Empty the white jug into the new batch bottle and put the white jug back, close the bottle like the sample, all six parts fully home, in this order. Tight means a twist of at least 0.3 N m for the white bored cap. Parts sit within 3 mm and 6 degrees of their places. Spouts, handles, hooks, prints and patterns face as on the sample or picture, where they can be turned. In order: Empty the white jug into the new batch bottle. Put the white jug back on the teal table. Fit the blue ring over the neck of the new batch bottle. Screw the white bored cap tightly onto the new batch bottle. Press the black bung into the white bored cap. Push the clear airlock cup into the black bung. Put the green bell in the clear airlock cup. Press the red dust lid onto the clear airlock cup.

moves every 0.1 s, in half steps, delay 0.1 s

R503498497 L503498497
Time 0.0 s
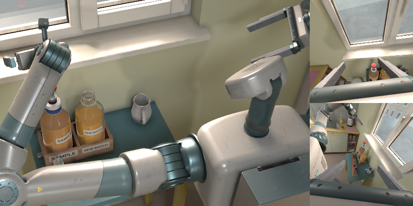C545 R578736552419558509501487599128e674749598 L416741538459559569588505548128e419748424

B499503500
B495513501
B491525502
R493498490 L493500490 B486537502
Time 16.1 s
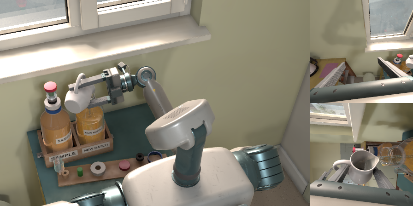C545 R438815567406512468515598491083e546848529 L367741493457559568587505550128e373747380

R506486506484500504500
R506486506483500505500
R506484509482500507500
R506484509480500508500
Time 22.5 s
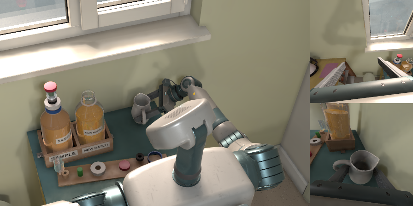C545 R494885619420560501501500600083e584844542 L367741493457559568587505550128e373748380

hold
hold
hold
hold
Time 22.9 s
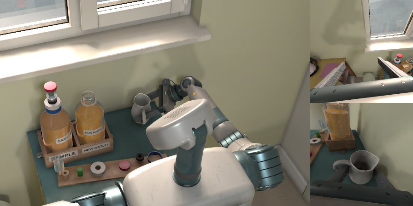C545 R494885619420560501501500600088e584844542 L367741493457559568587505550128e373748380

hold
hold
hold
R516488499
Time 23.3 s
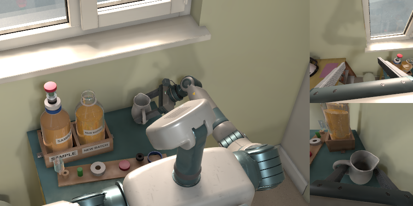C545 R493885619420560501501500600094e584844542 L367741493457559568587505550128e373748380

R533476499
R558458499
R576446495
R589446482500506500500
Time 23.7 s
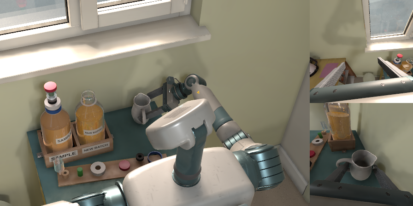C545 R499881619420560501501500600094e588844541 L367741493457559568587505550128e373748380

R591456464500514497493
R577480430500522497500e598548423
R560498402500526497493e593562398
R541512382497528497500e580568382
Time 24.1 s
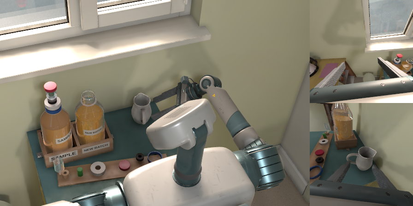C545 R513875612422562508510500599080e603847535 L367741493457559568587505550128e373748380

R527514373497530497494e568562378
R517514369497530497500e553558377
R510510367499530499500
R504506367499530499500
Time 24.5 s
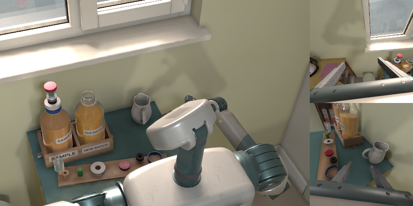C545 R517878592426564521527500596074e616858515 L367741493457559568587505550128e373748380

R498502370500530497500
R494502383499528496500
R491504400497524497500
R489510429499518499500
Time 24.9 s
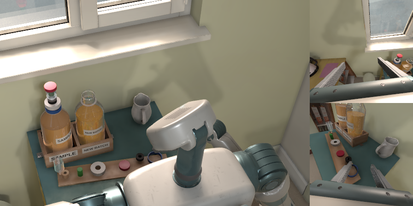C545 R517879571432565533543499590074e618866495 L367741493457559568587505550128e373747380

R491516453499512499500
R495514477
R497508489500504500500
hold
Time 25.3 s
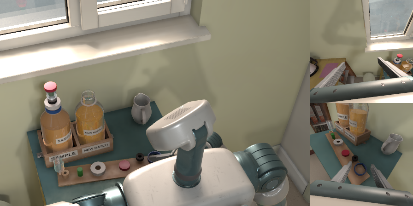C545 R515881564435566537549500587074e615870485 L367741493457559568587505550128e373747380

hold
hold
hold
hold
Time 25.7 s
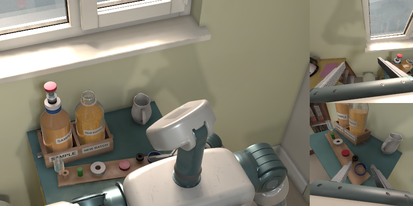C545 R515881563435566538550500587074e615871484 L367741493457559568587505550128e373747380

hold
R501502501
hold
hold
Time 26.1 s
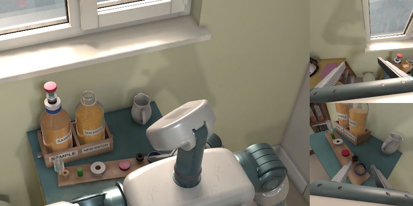C545 R515882564435566538550499587074e615871484 L367741493457559568587505550128e373747380

hold
hold
R499510501
R496524504e490504493
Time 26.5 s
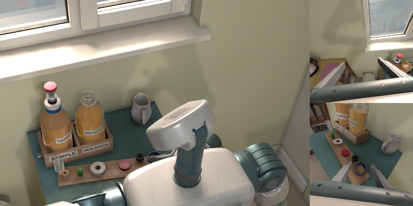C545 R515882564435566538550499587074e615871484 L367741493457559568587505550128e373747380

R493536507499500501500e487504490
R491538508e486504491
R493536507
R493530504
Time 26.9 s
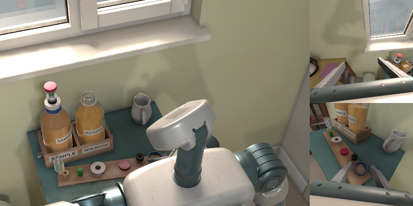C545 R513887565435566537550500587074e613871482 L367741493457559568587505550128e373747380

R496520501
hold
hold
hold
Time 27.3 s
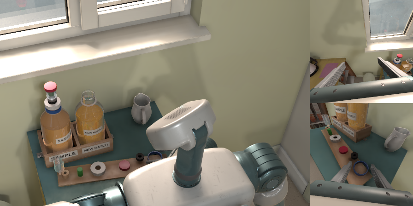C545 R512891566435566538550500587074e612872481 L367741493457559568587505550128e373747380

R501498499500500500480
hold
hold
hold
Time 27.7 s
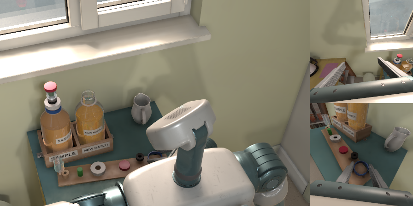C545 R512891565435566538550500587057e612872481 L367741493457559568587505550128e373747380

R503498500500500500496
hold
hold
hold
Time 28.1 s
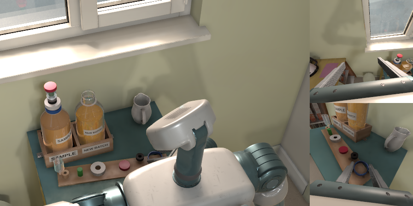C545 R512891566435566537550500587057e612872481 L367741493457559568587505550128e373747380

R503480500
R501456501
R499422507500498500500
R491394514500496500500
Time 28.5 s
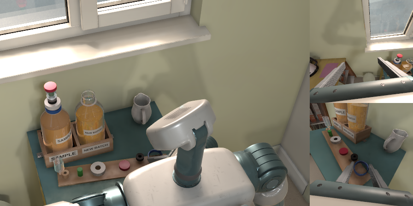C545 R512887566435566538550500587057e612872482 L367741493457559568587505550128e373747380

R479376521
R463370525500496500500
R446372525500496500500
R435376525500496500500e408474612
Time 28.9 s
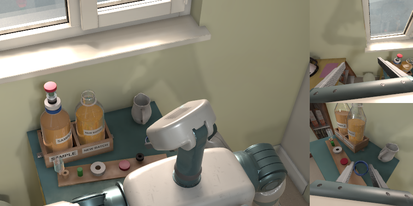C545 R508867569434566536548500587057e607870496 L367741493457559568587505550128e373747380

R428380523500496500500e397468609
R422382523500496500500e392460606
R416386523500496500500e389452604
R412390525501496501500e392442601
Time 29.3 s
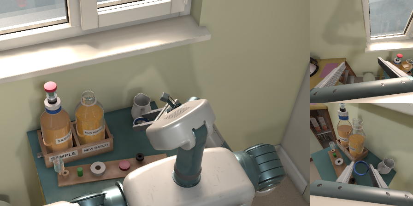C545 R496848574434566535547500588057e592865514 L367741493457559568587505550128e373747380

R406394525501496501500e411426607
R402398523501496501500e431410612
R399402523e434402607
R394408523499496501500
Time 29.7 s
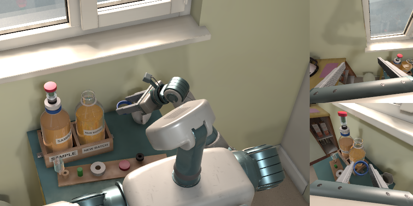C545 R480831578433566534545500589057e576853532 L367741493457559568587505550128e373747380

R388420526499496501500
R384434524501496501500
R389462524501496501500
R404488522
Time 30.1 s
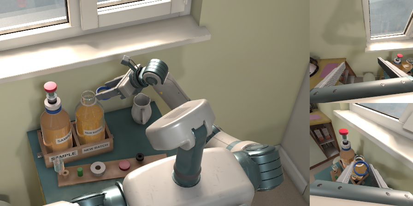C545 R461819582432566532543500590057e562839544 L367741493457559568587505550128e373747380

R429512516
R455522511501498501500
R477520505
hold
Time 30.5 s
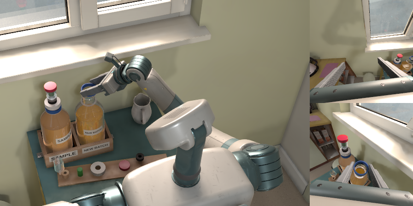C545 R449820585432566531542500591057e553834545 L367741493457559568587505550128e373747380

hold
hold
hold
hold
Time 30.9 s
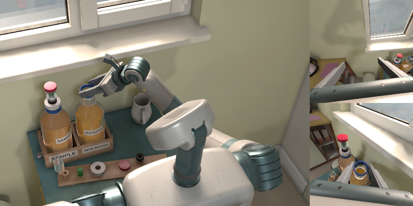C545 R448821585432566531541500591057e552835545 L367741493457559568587505550128e373747380

hold
R504496499
hold
hold
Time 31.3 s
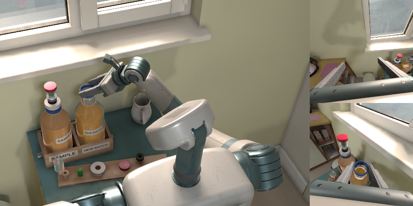C545 R448821585432566531541500591057e552835545 L367741493457559568587505550128e373747380

R506500500
R506506500
R506516500e500512489
R504524499
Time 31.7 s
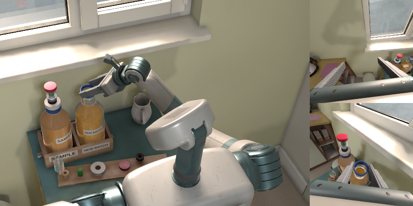C545 R448822586432566531541500591057e553835545 L367741493457559568587505550128e373747380

R501530499
R501532499
R503534500
R504532499
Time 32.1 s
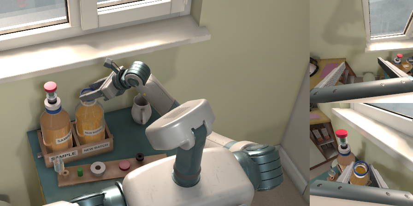C545 R448827585432566531541500591057e554838542 L367741493457559568587505550128e373747380

R504526499
R504516499
R504508499
R504504499500500500513
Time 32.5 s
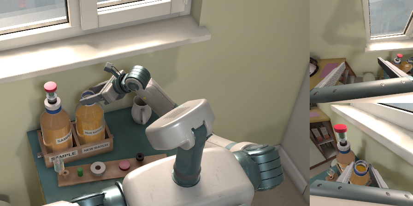C545 R448831586431566531541500591057e555841540 L367741493457559568587505550128e373747380

hold
hold
R501496499
hold
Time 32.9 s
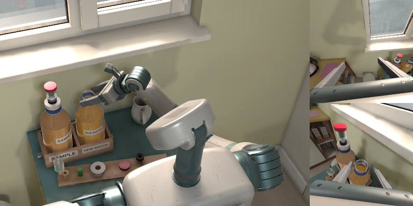C545 R449832586431566531541500591070e556841540 L367741493457559568587505550128e373747380

hold
hold
R507484496501498499500
R516468493504494496500
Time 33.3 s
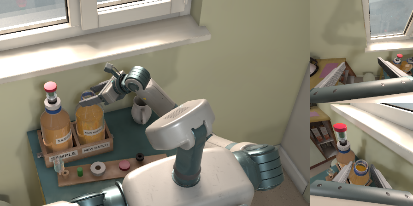C545 R448831586431566531541500591070e556841540 L367741493457559568587505550128e373747380

R526460489513482487500
R537460483523468478500
R555468471536450465500e538444556
R573480457546434455500e553438560
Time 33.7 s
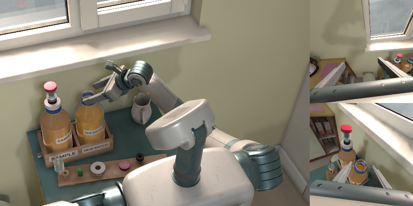C545 R452826584434569529530489595070e557837545 L367741493457559568587505550128e373747380

R584506440553416445500e565440557
R584532426557402441500e569442550
R569564419556390440500e558452539
R547586417553384440500e537458529
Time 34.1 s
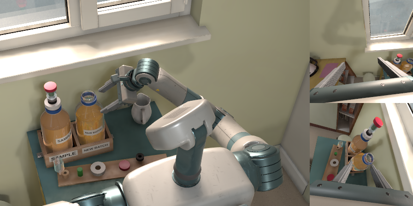C545 R465827574444580523477459588070e567827554 L367741493457559568587505550128e373747380

R523604421547380442500e510464521
R506612427543376444500e486466517
R492614435537374447500e466466514
R485614442532372449500e448468509
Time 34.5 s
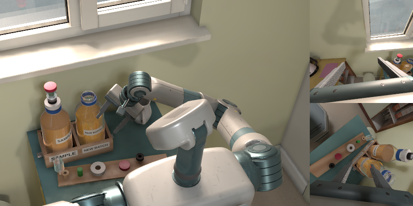C545 R468844561461591514417458538070e571821558 L367741493457559568587505550128e373748380

R476610450527372454500e435470505
R475606457520374458500e426474499
R475598463514382463500
R476590470510392468500
